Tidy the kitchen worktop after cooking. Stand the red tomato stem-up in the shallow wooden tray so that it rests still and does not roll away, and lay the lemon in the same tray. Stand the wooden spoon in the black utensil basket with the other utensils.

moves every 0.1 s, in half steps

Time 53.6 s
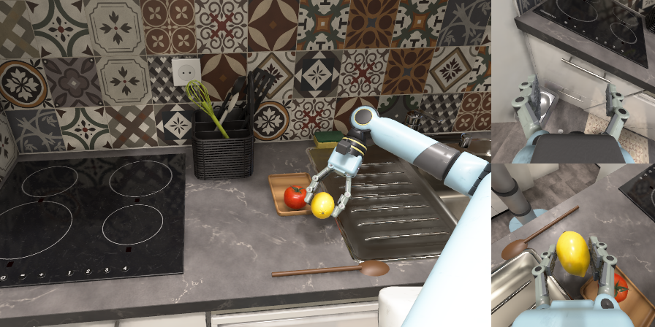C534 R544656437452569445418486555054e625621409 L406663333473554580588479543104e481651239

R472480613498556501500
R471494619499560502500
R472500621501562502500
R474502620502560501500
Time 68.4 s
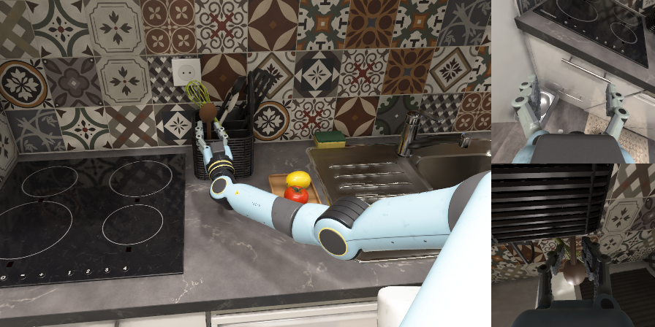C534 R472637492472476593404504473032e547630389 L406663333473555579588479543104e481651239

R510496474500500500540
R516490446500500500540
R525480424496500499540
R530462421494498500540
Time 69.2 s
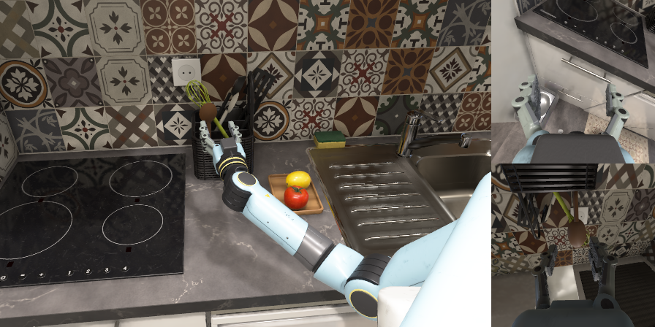C534 R481625471472488595404503472063e559648371 L406663333474555580588479543104e481651239

R524458468490500497540
R521464473492500498534
R513480485494500498500
R506492493
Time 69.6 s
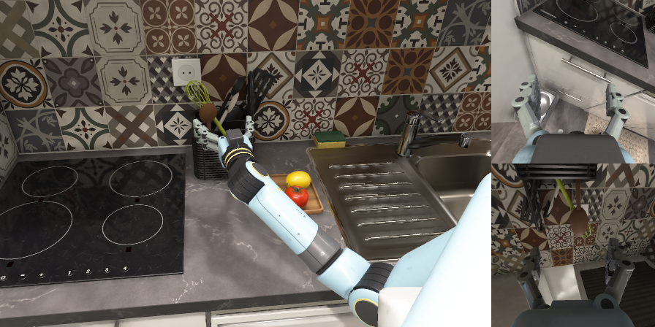C534 R484619467471494596404504471104e561650367 L406663333473555580588479543104e481651239

hold
hold
hold
hold
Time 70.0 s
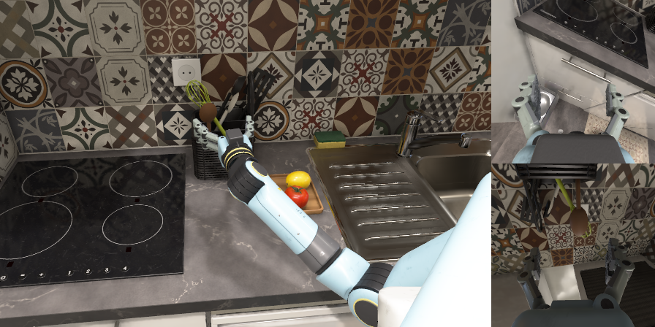C534 R484619467471494596404504472104e561650367 L406663333473555580588479543104e481651239

hold
hold
hold
hold
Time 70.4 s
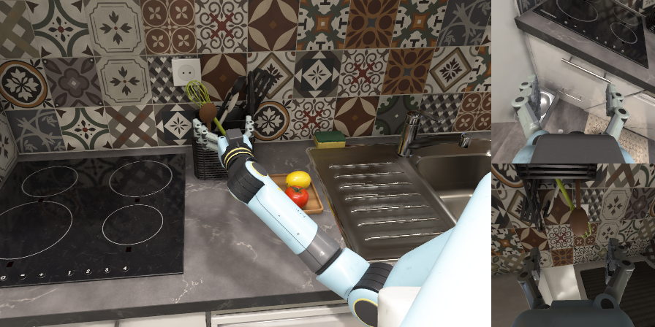C534 R484619467471494596404504472104e561650367 L406663333473555580588479543104e481651239

done
